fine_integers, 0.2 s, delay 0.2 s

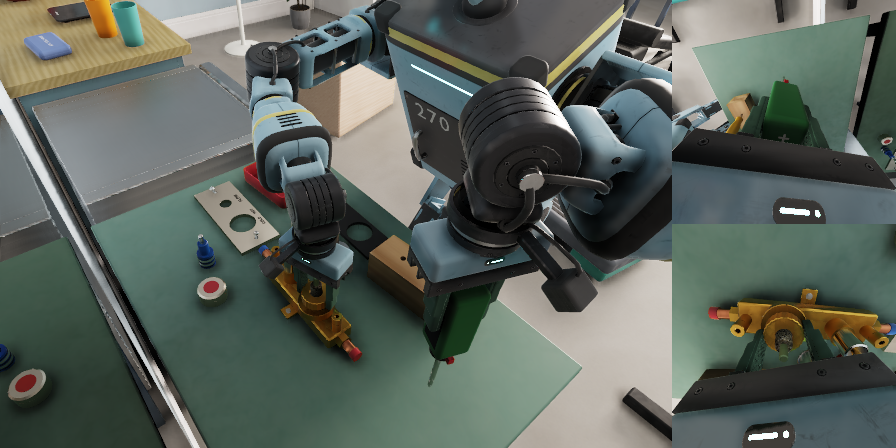R 501 78 906, 0 1 -100, 32 -95 -1, 50. L 499 327 1137, -1 0 -100, 93 -37 -1, 42. Base. Camera 767 456 1517, -45 -56 -69, -79 61 2
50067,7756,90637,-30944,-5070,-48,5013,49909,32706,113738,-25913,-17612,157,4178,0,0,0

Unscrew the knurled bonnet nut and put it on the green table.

50070,7750,90751,-25197,-18857,0,3955,49901,32711,113817,-25915,-17613,156,2983,1,0,1
